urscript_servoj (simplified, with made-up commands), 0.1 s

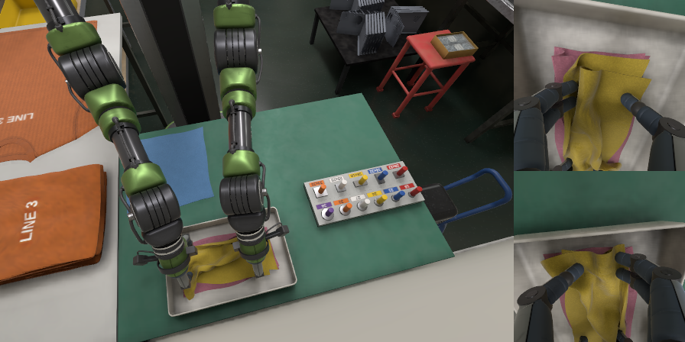R joints -16 38 50 -14 -50 -158, 731 -51 25, 0 0 -100, -100 1 0, 41, tips 0 -29 146, 12 28 147, -12 29 146. L joints -10 38 50 -10 -49 -164, 743 115 25, 0 -1 -100, 100 3 0, 56, tips 0 37 145, 12 -36 146, -12 -36 146. Torso joints 631. Base. Camera 861 95 707, -45 11 -89, 24 97 0
right: servoj([-0.2877, 0.6643, 0.8693, -0.2526, -0.8675, -2.7507])
right: rq_move(173)
right: set_thumb([0.000, -0.029, 0.146])
right: set_index([0.012, 0.028, 0.147])
right: set_middle([-0.012, 0.029, 0.146])
left: servoj([-0.1799, 0.6571, 0.8812, -0.1754, -0.8578, -2.8591])
left: rq_move(142)
left: set_thumb([0.000, 0.037, 0.145])
left: set_index([0.012, -0.036, 0.146])
left: set_middle([-0.012, -0.036, 0.146])
set_torso([0.631])
set_base([0.000, 0.000, 0.0000])

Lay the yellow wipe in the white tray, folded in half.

right: servoj([-0.2873, 0.6607, 0.8702, -0.2529, -0.8645, -2.7499])
right: rq_move(125)
right: set_thumb([0.000, -0.044, 0.146])
right: set_index([0.012, 0.045, 0.147])
right: set_middle([-0.012, 0.043, 0.147])
left: servoj([-0.1816, 0.6501, 0.8879, -0.1775, -0.8574, -2.8570])
left: rq_move(88)
left: set_thumb([0.000, 0.054, 0.146])
left: set_index([0.012, -0.053, 0.146])
left: set_middle([-0.012, -0.053, 0.146])
